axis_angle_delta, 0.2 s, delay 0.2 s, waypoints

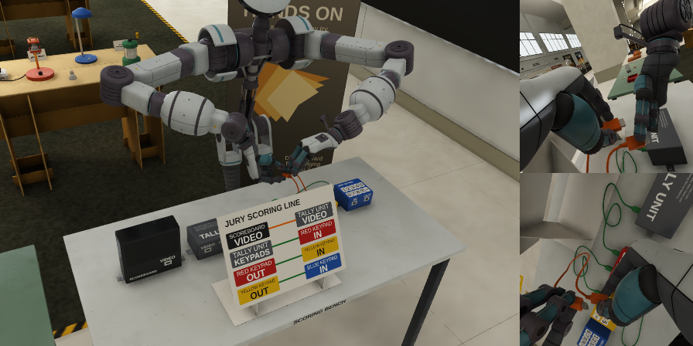R 598 -182 266, 29 89 -34, 21 -41 -89, 0, tips 23 43 152, 24 71 154, 9 56 79. L 648 -163 315, -4 -51 -86, -31 83 -47, 12, tips 21 -40 153, 29 -75 155, 6 -70 155. Base. Camera 1775 -954 1268, -70 41 -58, 46 89 6

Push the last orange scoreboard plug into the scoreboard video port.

right position: 0.8 -4.9 3.0; rotation: 0.55 0.59 -0.59 15.3; gripper: 0.0; thumb: 0.2 1.0 -0.2; index: 0.1 -1.0 -0.3; middle: 0.0 0.0 0.0
left position: -2.6 3.6 0.0; rotation: 0.93 0.20 -0.31 18.3; gripper: 0.0; thumb: 0.2 -2.5 -0.8; index: 0.0 1.7 -0.6; middle: 0.1 0.8 -0.3
base: 0.0 0.0 0.0
